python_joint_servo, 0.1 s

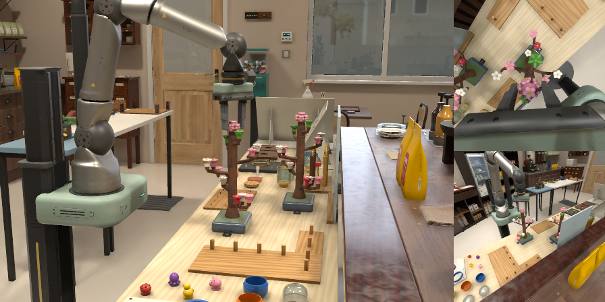R joints 7 5 13 108 -2 67 -131, 455 33 307, 0 -1 -100, -68 -74 0, 46. Torso joints 491. Camera 740 -1422 526, -20 96 -19, 98 20 0
arm.servo_j([0.129, 0.090, 0.226, 1.886, -0.027, 1.169, -2.293])
arm.gripper.move(0.046)
torso.move(0.491)

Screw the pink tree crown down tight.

arm.servo_j([0.145, 0.090, 0.244, 1.887, -0.029, 1.167, -2.633])
